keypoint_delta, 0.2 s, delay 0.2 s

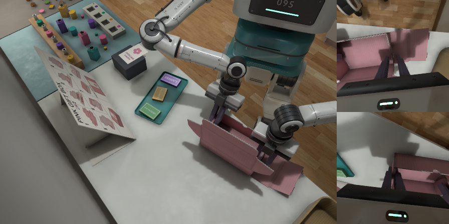R 127 880 506, -26 90 -34, 79 0 -61, 8. L 278 862 351, -5 100 -6, 79 0 -61, 28. Base. Camera 910, -4 84 55, 100 5 0

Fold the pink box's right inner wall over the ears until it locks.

R500503500504500498497500504 L497500495478500516522500482 B500500500
